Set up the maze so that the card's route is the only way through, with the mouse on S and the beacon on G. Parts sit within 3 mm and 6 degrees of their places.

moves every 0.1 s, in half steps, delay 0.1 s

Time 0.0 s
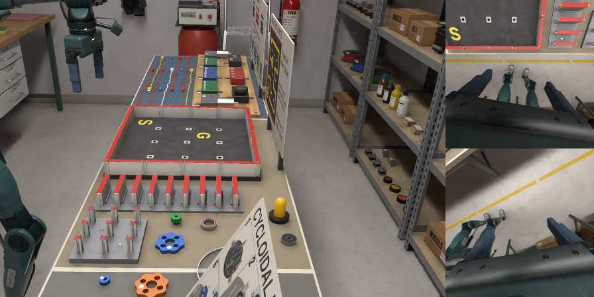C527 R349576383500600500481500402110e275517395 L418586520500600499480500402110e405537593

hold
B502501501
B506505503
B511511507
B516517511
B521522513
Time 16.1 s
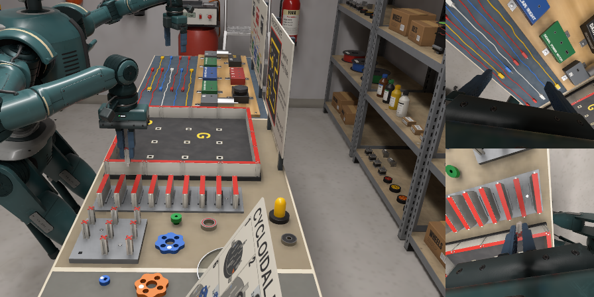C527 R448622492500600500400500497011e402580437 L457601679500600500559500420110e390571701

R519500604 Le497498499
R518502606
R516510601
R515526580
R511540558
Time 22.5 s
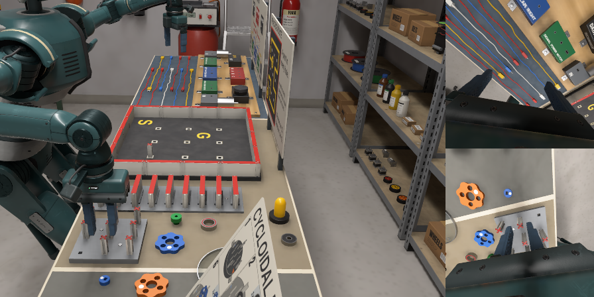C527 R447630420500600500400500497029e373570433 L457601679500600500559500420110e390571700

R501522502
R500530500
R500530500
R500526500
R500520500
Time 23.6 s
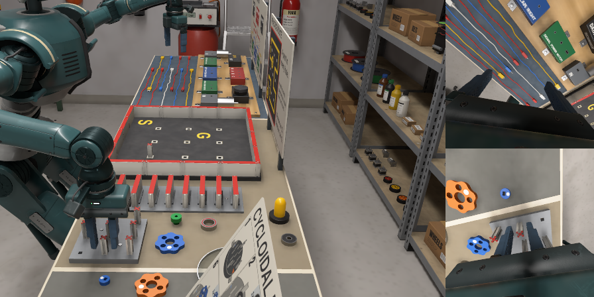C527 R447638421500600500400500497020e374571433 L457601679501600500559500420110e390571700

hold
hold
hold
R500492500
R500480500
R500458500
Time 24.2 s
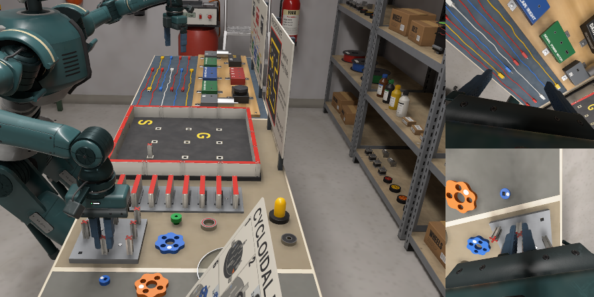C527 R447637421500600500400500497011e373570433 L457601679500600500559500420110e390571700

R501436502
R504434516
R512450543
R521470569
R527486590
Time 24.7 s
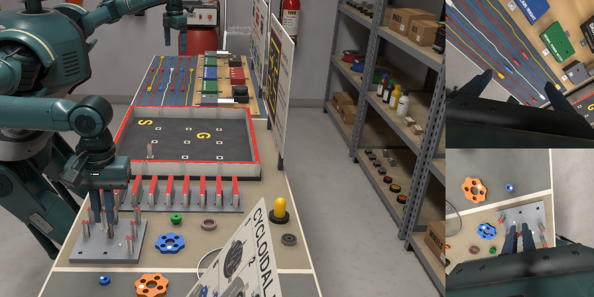C527 R449622427500600500400500497011e374570433 L457601679501600500559500420110e390571700

R530496602
R531500606
R531502606
R531502606
R530500604
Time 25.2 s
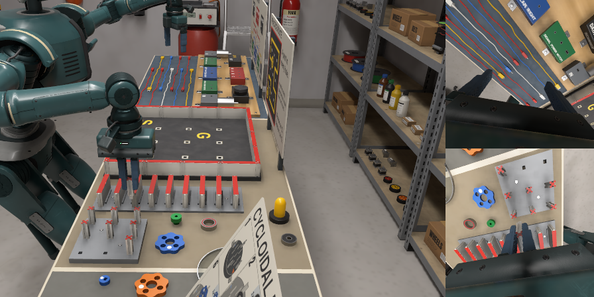C527 R457621455500600500400500497011e387576433 L457601679500600500559500420110e390571701

R531500606e574522515
R531500606e581516523
R531500606
R530500604
R530500604
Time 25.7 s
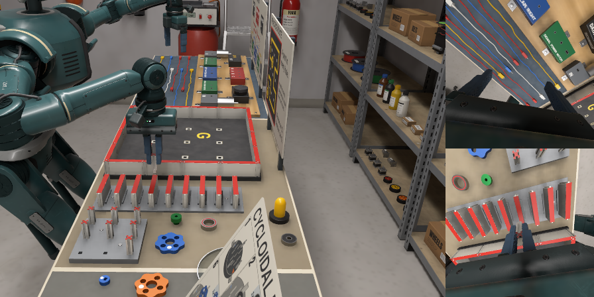C527 R466621484500600500400500497011e409582440 L457601679500600500559500420110e390571701

R533500605
R533500605
R530502602e576506561
R530504602e571492563
R528516592e558492559
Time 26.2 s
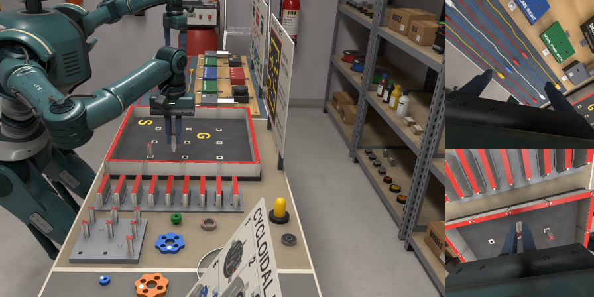C527 R475622513500600500400500497011e432584456 L457601679500600500559500420110e390571701

R521534573
R512544545
R504544518
R501532504
R500518500
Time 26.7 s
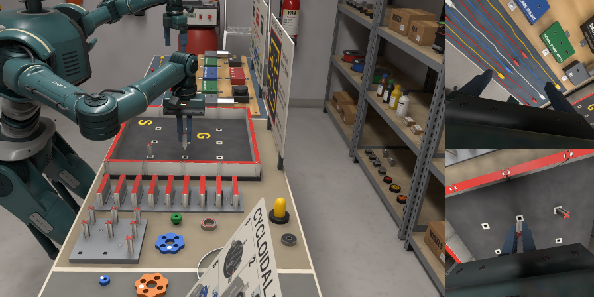C527 R478631527501600500400501497011e438587464 L457601679500600500559500420110e390570700

R501508497
hold
hold
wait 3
R498504501
R499508503
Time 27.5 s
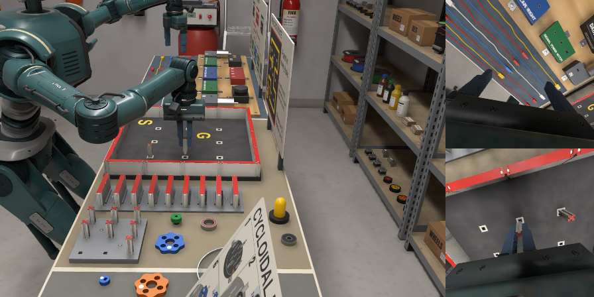C527 R479633526501600500400501497011e437588463 L457601679500600500559500420110e390570701

R501510502
R500510500
R500510500
R500510500
R500510500
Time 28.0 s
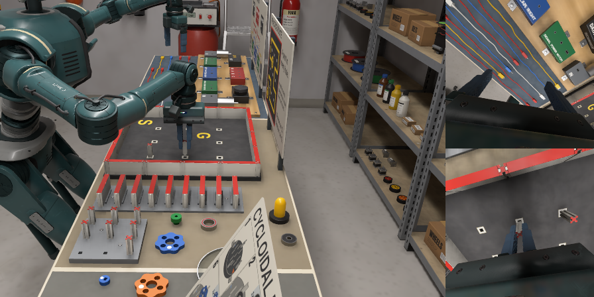C527 R479635527501600500400501497011e437589464 L457601679501600500559500420110e390570701

R500510500
R500510500
R500508500
R500506500
hold
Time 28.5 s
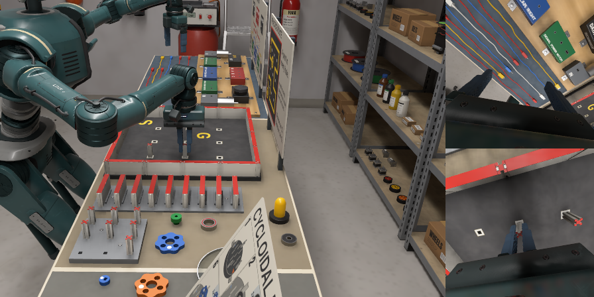C527 R479638527501600500400501497011e437590464 L457601679501600500559500420110e390570701

hold
R500500500500500500518
hold
hold
hold
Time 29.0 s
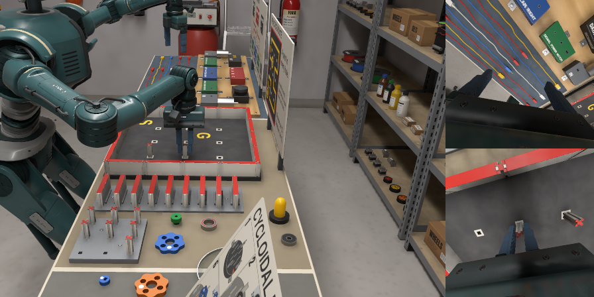C527 R479638527501600500400501497026e437590464 L457601679500600500559500420110e390570701

R500498500
R500482500
R500462500
R497450493
R497450480
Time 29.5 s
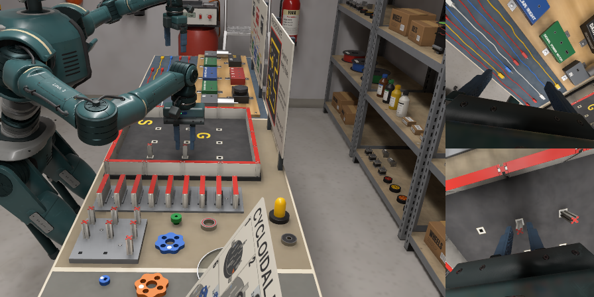C527 R478632526501600500400501497029e437587463 L457601679500600500559500420110e390570701

R491466448
R486482418
R483494402
R481498398
R481500396
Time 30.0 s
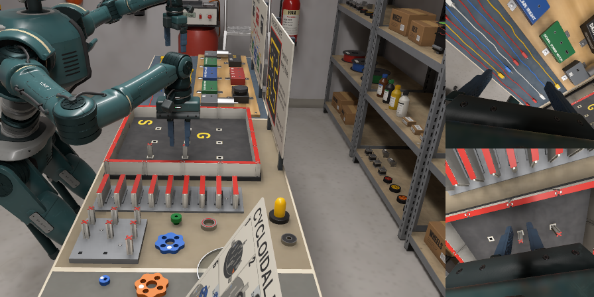C527 R475626507501600500400501497029e424584449 L457601679501600500559499420110e390570700

R483500397
R483500397
R481500396
R481500396
R483500397
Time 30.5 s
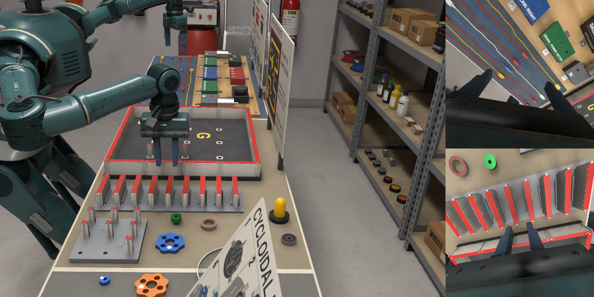C527 R470626479501600500400501497029e404580438 L457601679501600500559499420110e389570701

R482500396
R482500396
R483500397
R482500396
R481500396
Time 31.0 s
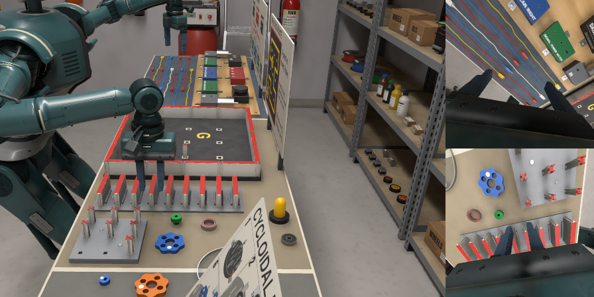C527 R465626450500600501400500497029e390577434 L457601679501600500559499420110e389570701

R481500398
R484502406
R487506419
R490510438
R494514460
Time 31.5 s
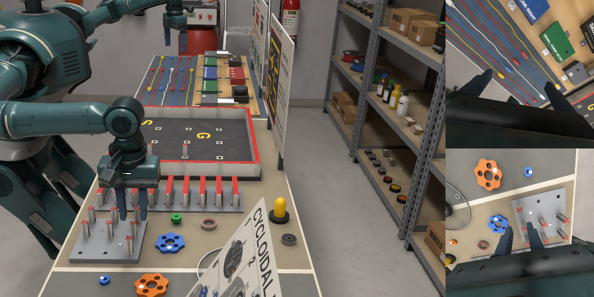C527 R461627425500600501400500497029e385575433 L457601679501600500559499420110e389570701

R497514480
R498512494
R500506500
hold
hold
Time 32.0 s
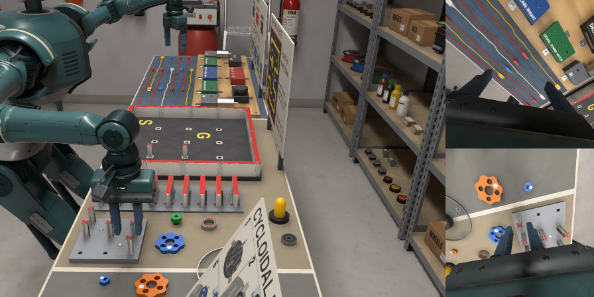C527 R460630421500600500400500497029e385575433 L457601679501600500559500420110e390570701

hold
hold
R500510500
R500522500
R500530500
R500530500
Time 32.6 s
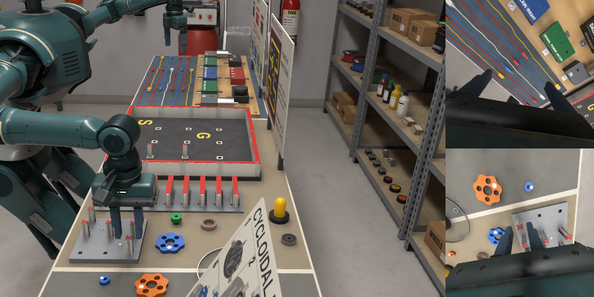C527 R460634421500600500400500497029e385575433 L457601679501600500559500420110e390570701

R500526500
R500520500
R500510500
hold
hold
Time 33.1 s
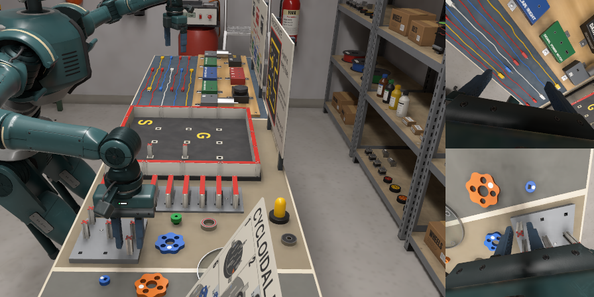C527 R460638421500600500400500497029e385576433 L457601679501600500559500420110e390570701

R500500500500500500471
hold
hold
hold
hold
hold
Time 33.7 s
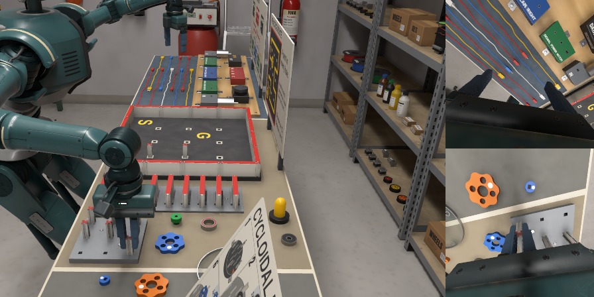C527 R460638421500600500400500497011e385576433 L457601679501600500559500420110e390570701

R500494500
R500482500
R500462500
R500440500
R504436511
R514446531
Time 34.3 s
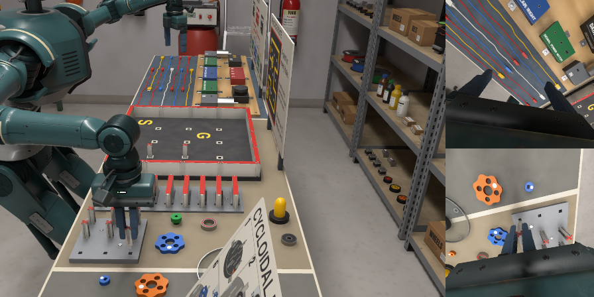C527 R460628421501600500400501497011e385575433 L457601679501600500559500420110e390570700

R523466556
R534482579
R539494592
R538500597e546508509
R539500594e549506512
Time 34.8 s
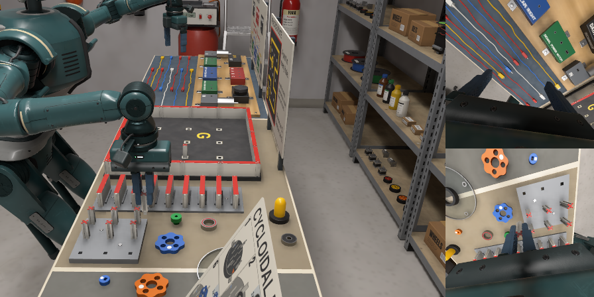C527 R468621441500600500400500497011e395577434 L457601679500600500559500420110e390570701

R540500596e555506516
R538502597
R539500599
R540500596
R540500596
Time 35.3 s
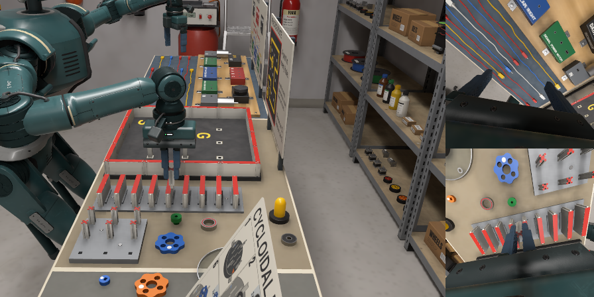C527 R479621467500600500400500497011e411580441 L457601679501600500559500420110e390571700

R539500594
R539500594
R540500596
R540500596
R538500597
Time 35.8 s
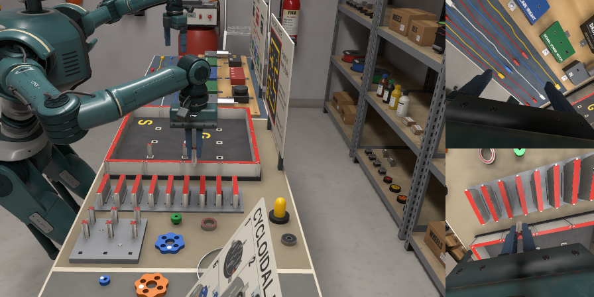C527 R490621494500600500400500497011e430582454 L457601679500600500559500420110e390571700

R538502597
R539502594
R539504594
R534516586
R526534563
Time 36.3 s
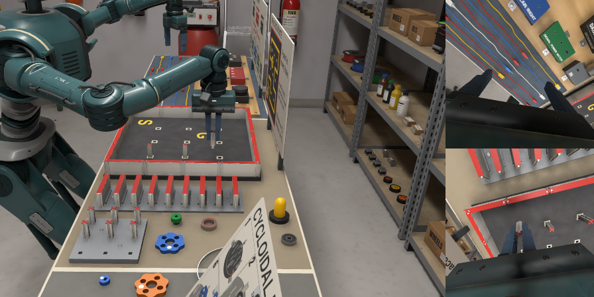C527 R500622520500600500400500497011e445583474 L457601679500600500559500420110e390571700

R517544539
R508542516
R503532503
R500518500
R497508499
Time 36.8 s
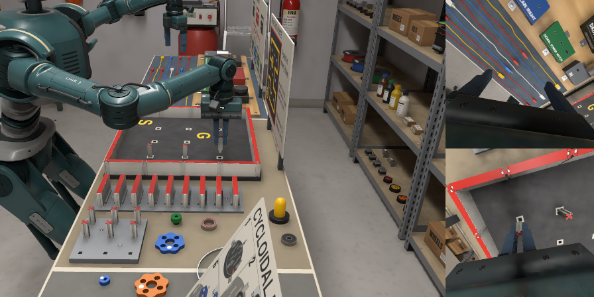C527 R504632527501600500400501497011e446587478 L457601679501600500559500420110e390571700

hold
R500500500
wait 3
R500502500
R500506500
R500510500
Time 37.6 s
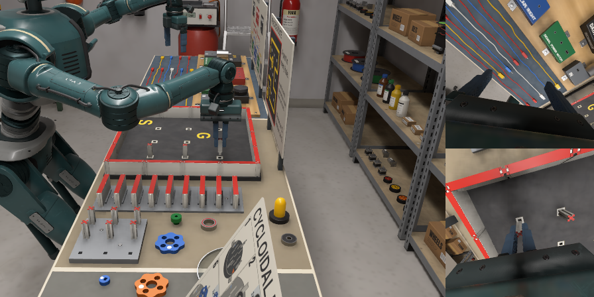C527 R503633527501600500400501497011e446587478 L457601679501600500559500420110e390571700

R500512500
R500512500
R500510500
R500510500
R500510500
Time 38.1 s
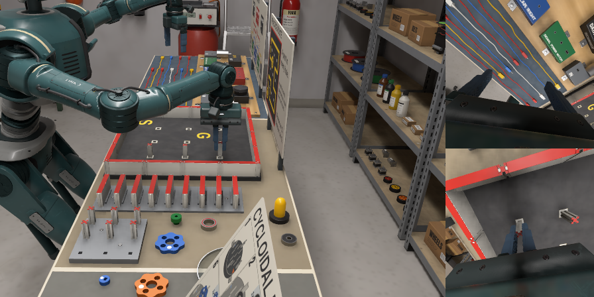C527 R503636527501600500400501497011e446588478 L457601679501600500559500420110e390571700

R500510500
R500508500
R500508500
hold
hold
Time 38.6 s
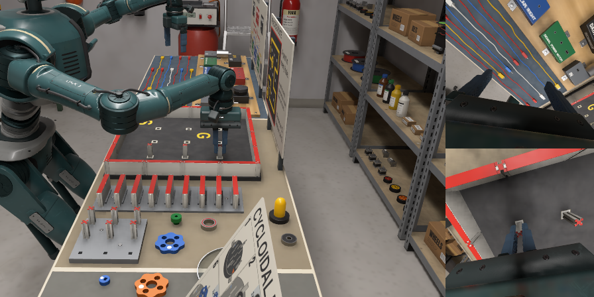C527 R503638527501600500400501497011e446589478 L457601679501600500559499420110e390571700

R500502500500500500518
hold
hold
R500500500
hold
